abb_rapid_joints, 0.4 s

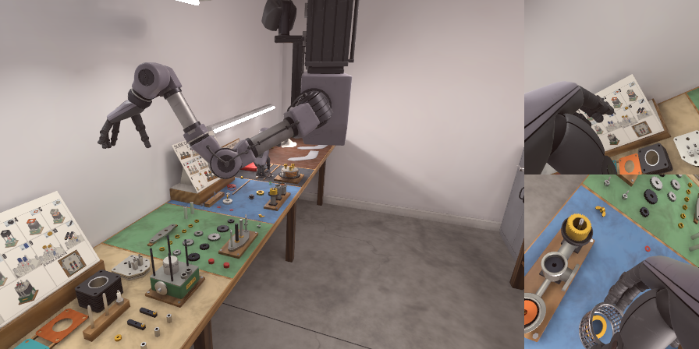R joints -37 70 121 59 -57 -38, 277 -465 980, -13 -42 -90, 38 82 -43, 47, tips 15 14 125, 23 76 125, 5 76 125, -12 42 59, -27 39 54. L joints 56 26 95 27 -114 3, 593 424 1370, 0 0 -100, -100 0 0, 96, tips 15 12 123, 26 -105 124, 5 -106 125, -16 -106 122, -40 -102 103. Torso joints 789. Base. Camera 76 1305 1618, 12 -93 -35, -99 -13 0
T_ROB_R: MoveAbsJ [-36.8,69.8,121.1,58.7,-57.4,-37.9], vmax, fine, tool0;
T_ROB_R: g_MoveTo 46.6;
T_ROB_R: Set_thumb [15.3,14.0,124.7];
T_ROB_R: Set_index [23.1,75.6,125.3];
T_ROB_R: Set_middle [5.0,75.8,125.1];
T_ROB_R: Set_ring [-11.6,41.9,58.7];
T_ROB_R: Set_little [-27.4,38.9,53.9];
T_ROB_L: MoveAbsJ [56.3,26.5,95.4,27.5,-114.2,2.7], vmax, fine, tool0;
T_ROB_L: g_MoveTo 96.0;
T_ROB_L: Set_thumb [15.0,12.0,123.1];
T_ROB_L: Set_index [25.9,-105.4,124.4];
T_ROB_L: Set_middle [5.0,-106.2,125.3];
T_ROB_L: Set_ring [-16.1,-106.3,121.7];
T_ROB_L: Set_little [-39.7,-102.0,103.2];
Set_torso [788.5];
Set_base [0.0,0.0,0.0];

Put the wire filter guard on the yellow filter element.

T_ROB_R: MoveAbsJ [-33.5,61.8,128.0,77.4,-69.8,-72.3], vmax, fine, tool0;
T_ROB_R: g_MoveTo 32.1;
T_ROB_R: Set_thumb [15.1,20.7,123.9];
T_ROB_R: Set_index [23.1,72.3,124.7];
T_ROB_R: Set_middle [5.0,73.5,124.4];
T_ROB_R: Set_ring [-11.5,41.5,58.9];
T_ROB_R: Set_little [-27.2,38.9,53.8];
Set_base [-0.1,-0.2,0.0];
